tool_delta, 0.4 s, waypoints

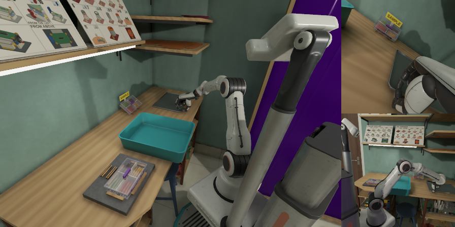R 116 645 1196, -14 99 6, -87 -15 47, 0, tips 23 57 155, 27 75 157, 9 64 89, -14 61 80, -31 59 72. Base. Camera 652, 2 49 87, 100 -4 0

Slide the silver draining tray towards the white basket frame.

R461499500499502489500t503514492i503487492m500499501r500500500l501500501 B500500500
